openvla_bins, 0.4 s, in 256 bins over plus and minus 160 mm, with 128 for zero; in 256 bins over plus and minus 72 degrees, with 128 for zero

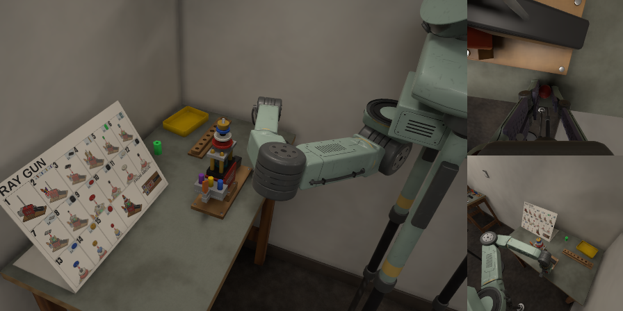R 87 63 1212, -6 80 60, 23 -58 78, 21. Base. Camera 1571, 6 -79 -61

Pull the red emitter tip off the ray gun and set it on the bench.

128 128 128 128 128 128 18 128 128 128
